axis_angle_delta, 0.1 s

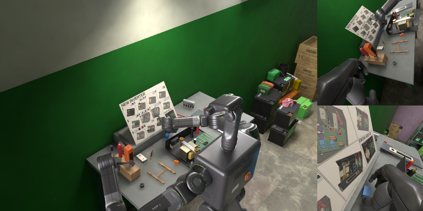R 603 -250 52, 34 3 -94, 9 -100 0, 26, tips 15 19 125, 15 75 126, 6 44 74, -10 40 66, -21 39 60. L 367 342 273, 0 0 -100, -70 71 0, 27, tips 16 -18 107, 16 -76 107, 6 -43 74, -10 -40 66, -21 -39 60. Base. Camera -477 882 1375, 59 -57 -57, -70 -71 -1

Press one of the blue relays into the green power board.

right position: 0.0 0.0 -1.0; rotation: 0.06 -0.66 -0.75 0.7; gripper: 2.5; thumb: 0.0 0.0 0.0; index: 0.0 0.0 0.0; middle: 0.0 0.0 0.0; little: 0.0 0.0 0.0
left position: 0.0 0.0 0.0; index: 0.1 -0.1 0.0; middle: 0.0 0.0 -0.1; ring: 0.0 0.0 0.0; little: 0.0 0.0 0.0
base: 0.0 0.0 0.0
